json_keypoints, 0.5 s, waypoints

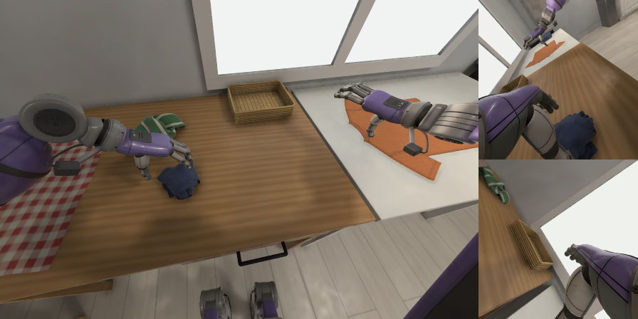R 549 -413 926, 59 0 -81, 66 58 48, 96, tips 15 -36 107, 21 130 107, 4 130 108, -12 131 104. L 420 157 898, 0 0 -100, -27 96 0, 90, tips 15 6 124, 21 -99 126, 4 -99 125, -13 -100 122. Base. Head -6 54. Camera 172 -8 1260, 59 -6 -81, -10 -99 0
{"right": {"points": [479.2, -412.7, 1023.4, 511.1, -446.4, 898.4, 587.7, -379.0, 953.7], "thumb": [14.7, -36.2, 106.5], "index": [21.2, 129.8, 107.2], "middle": [3.6, 130.5, 108.0], "ring": [-12.3, 130.7, 104.2]}, "left": {"points": [419.9, 157.4, 1017.7, 405.0, 210.1, 897.7, 434.1, 104.4, 897.7], "thumb": [15.2, 5.5, 124.4], "index": [20.8, -99.1, 125.5], "middle": [4.4, -99.2, 125.5], "ring": [-12.6, -100.2, 121.7]}, "base": [0.0, 0.0, 0.000], "head": [-0.105, 0.942]}

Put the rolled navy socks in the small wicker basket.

{"right": {"points": [436.2, -237.7, 1048.7, 479.3, -258.4, 924.3, 545.7, -189.5, 989.9], "thumb": [14.7, -36.4, 106.3], "index": [21.2, 130.2, 107.1], "middle": [3.7, 130.5, 107.9]}, "left": {"points": [420.0, 157.4, 1017.3, 404.9, 210.6, 897.4, 434.3, 103.9, 897.3], "thumb": [15.3, 6.0, 123.9], "index": [21.3, -99.8, 125.1], "middle": [3.8, -98.7, 125.9], "ring": [-12.6, -100.3, 121.7]}, "base": [-0.1, 0.1, 0.000], "head": [-0.106, 0.942]}
